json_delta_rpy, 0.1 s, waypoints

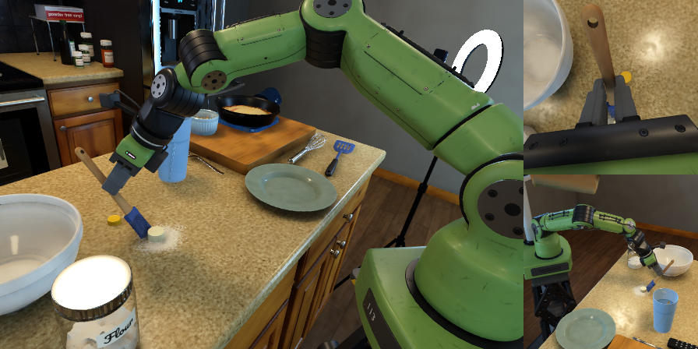R 513 -328 116, 52 -15 -84, -26 -97 1, 15. Camera 380 218 443, -23 -85 -47, -97 19 13

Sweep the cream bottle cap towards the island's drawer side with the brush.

{"arm": {"position": {"x": -45.4, "y": 12.5, "z": -4.3}, "rotation": {"roll": 0.8, "pitch": 1.6, "yaw": 0.1}, "grip": 0.00}}
